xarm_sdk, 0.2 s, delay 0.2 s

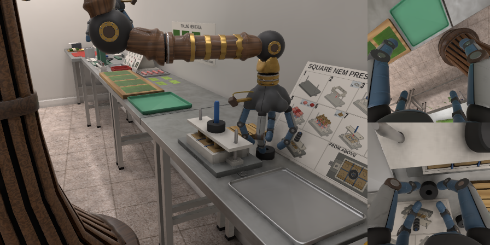R 498 -540 49, 5 -1 -100, 91 41 4, 66, tips 0 -42 178, 43 0 178, 0 43 178, -42 0 178. L 425 251 325, 0 0 -100, 0 -100 0, 195, tips 0 110 179, 110 0 179, 0 -110 179, -110 0 179. Base. Camera -236 -1057 424, 59 73 -34, 77 -63 -2
right.set_servo_cartesian([497.5, -539.7, 49.0, 177.8, 1.6, 114.1])
right.set_gripper_position(285)
right.move_thumb(0.0, -42.3, 178.4)
right.move_index(42.5, -0.3, 178.3)
right.move_middle(0.5, 42.9, 178.4)
right.move_ring(-42.1, 0.1, 178.4)
left.set_servo_cartesian([424.6, 251.0, 325.4, 180.0, 0.1, 0.0])
left.set_gripper_position(850)
left.move_thumb(0.0, 109.8, 178.8)
left.move_index(109.8, 0.0, 178.8)
left.move_middle(0.0, -109.8, 178.8)
left.move_ring(-109.8, 0.0, 178.8)
base.move(0.0, 0.0, 0.0)

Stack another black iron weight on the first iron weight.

right.set_servo_cartesian([497.3, -540.0, 28.0, 177.8, 2.1, 114.1])
right.set_gripper_position(244)
right.move_thumb(0.0, -35.3, 178.4)
right.move_index(35.5, -0.3, 178.3)
right.move_middle(0.5, 35.8, 178.4)
right.move_ring(-35.1, 0.1, 178.4)
left.set_servo_cartesian([424.6, 250.8, 325.5, 180.0, 0.0, 0.0])
base.move(-0.1, -0.1, 0.0)
